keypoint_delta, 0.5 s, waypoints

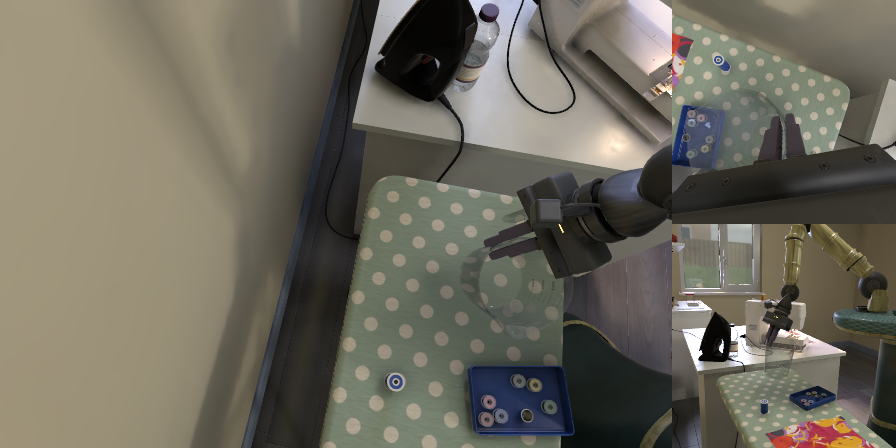R 219 540 162, -47 88 -1, -35 -17 92, 7. Camera 727, 0 94 34, 100 0 0

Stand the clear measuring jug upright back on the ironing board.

R480564561488477442491489429
